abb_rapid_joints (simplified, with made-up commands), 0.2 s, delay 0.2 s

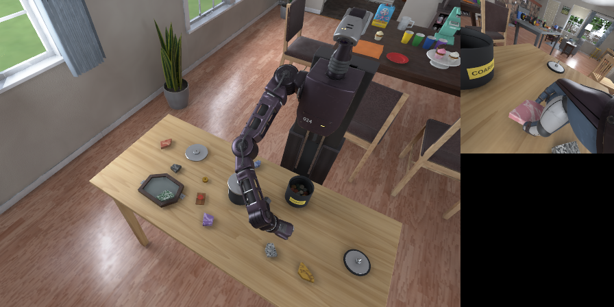R joints 57 10 -84 56 106 -69 -62, 419 62 48, -33 -8 -94, -23 97 0, 25, tips 13 13 105, 12 64 105, 5 37 53, -9 34 48, -18 34 44. Torso joints 779. Base. Camera 937 104 1049, -56 -33 -76, -53 85 2
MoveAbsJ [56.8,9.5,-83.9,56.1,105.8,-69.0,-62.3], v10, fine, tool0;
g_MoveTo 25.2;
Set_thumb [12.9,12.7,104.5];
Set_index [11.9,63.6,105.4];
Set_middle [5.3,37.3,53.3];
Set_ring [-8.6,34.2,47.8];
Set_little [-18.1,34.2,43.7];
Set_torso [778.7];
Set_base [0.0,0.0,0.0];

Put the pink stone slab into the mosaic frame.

MoveAbsJ [64.4,19.0,-83.8,75.1,108.0,-68.6,-46.9], v400, fine, tool0;
g_MoveTo 10.4;
Set_thumb [13.9,32.8,100.5];
Set_index [14.7,43.0,100.5];
Set_middle [5.2,37.7,52.7];
Set_ring [-8.7,34.9,47.2];
Set_little [-18.2,35.4,42.6];
